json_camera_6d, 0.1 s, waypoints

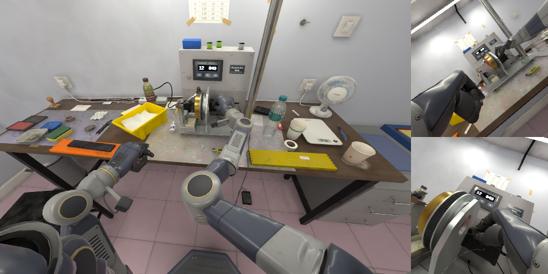R 50 -161 697, -33 -9 94, -8 -99 -12, 0, tips 16 43 125, 24 49 125, 7 48 126, -10 43 56, -22 42 51. L -198 66 493, 24 12 96, -26 96 -5, 0, tips 21 -44 80, 18 -48 125, 6 -44 75, -10 -40 66, -22 -39 60. Base. Head 6 43. Camera 1271, 0 -73 -68
{"right": {"position": [0.050, -0.161, 0.697], "rotation": [-0.940, 0.112, -0.321, -0.075, -0.989, -0.125], "gripper": 0.000, "thumb": [0.016, 0.043, 0.125], "index": [0.024, 0.049, 0.125], "middle": [0.007, 0.048, 0.126], "ring": [-0.010, 0.043, 0.056], "little": [-0.022, 0.042, 0.051]}, "left": {"position": [-0.198, 0.066, 0.493], "rotation": [0.936, 0.239, -0.259, -0.261, 0.964, -0.054], "gripper": 0.000, "thumb": [0.021, -0.044, 0.080], "index": [0.018, -0.048, 0.125], "middle": [0.006, -0.044, 0.075], "ring": [-0.010, -0.040, 0.066], "little": [-0.022, -0.039, 0.060]}, "base": [0.000, 0.000, 0.000], "head": [0.097, 0.749]}

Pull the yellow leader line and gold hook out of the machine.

{"right": {"position": [0.051, -0.160, 0.695], "rotation": [-0.946, 0.101, -0.309, -0.065, -0.990, -0.123], "gripper": 0.000, "thumb": [0.016, 0.056, 0.120], "index": [0.022, 0.042, 0.122], "middle": [0.006, 0.041, 0.122], "ring": [-0.010, 0.043, 0.056], "little": [-0.021, 0.042, 0.051]}, "left": {"position": [-0.197, 0.066, 0.493], "rotation": [0.933, 0.245, -0.263, -0.265, 0.963, -0.045], "gripper": 0.000, "thumb": [0.021, -0.044, 0.080], "index": [0.017, -0.048, 0.124], "middle": [0.006, -0.043, 0.075], "ring": [-0.010, -0.040, 0.066], "little": [-0.022, -0.039, 0.060]}, "base": [0.000, 0.000, 0.000], "head": [0.084, 0.748]}
